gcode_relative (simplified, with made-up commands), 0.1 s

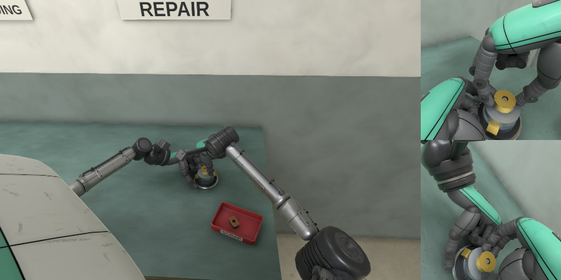R 612 -92 62, 0 -1 -100, 90 43 0, 25, tips 8 26 125, 26 66 126, 7 67 126, -10 43 56, -22 42 51. L 614 -80 13, -37 -60 -71, -85 53 0, 46, tips 16 -9 125, 15 -94 126, 6 -45 63, -10 -43 56, -22 -41 51. Base. Camera 41 -168 687, 75 8 -66, 8 -100 -2

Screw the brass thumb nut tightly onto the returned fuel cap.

T1 G91 G1 X0.1 Y-0.5 Z-0.1 A0.0 B0.3 C11.1 S28.8
T1 M100 (thumb) 0.8 -3.6 -0.8
T1 M100 (index) 0.0 2.3 -0.4
T1 M100 (middle) -0.2 2.0 -0.5
T2 G91 G1 X0.0 Y0.0 Z0.0 A0.0 B0.0 C0.0 S31.0
